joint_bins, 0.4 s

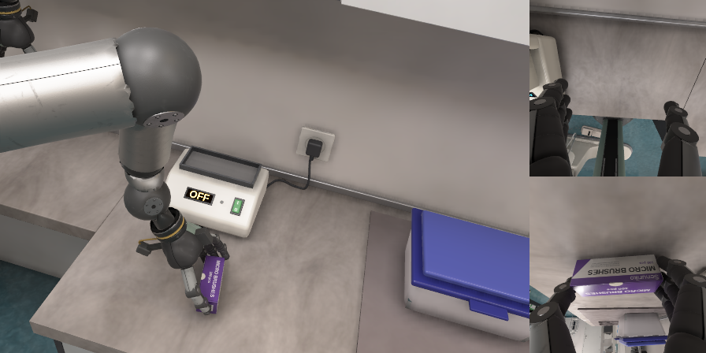R joints -65 124 16 108 -52 -26 125, 412 -562 35, 9 -49 -87, 98 19 0, 105, tips 0 -63 145, 23 59 147, 0 59 147, -23 59 147. L joints 54 -17 -16 59 8 -115 106, 672 -3 208, 0 0 -100, 0 -100 0, 126, tips 0 76 145, 23 -74 147, 0 -74 147, -23 -74 147. Torso joints 801. Camera -113 -707 780, 76 10 -65, 25 -96 13

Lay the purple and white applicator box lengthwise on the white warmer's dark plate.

184 114 112 149 116 130 84 182 128 128 128 128 128 128 128 128 128 128 128 128 128 128 128 128 128 128 128 255 128 128 128 128 128 128 128 128 128 128 128 128 128
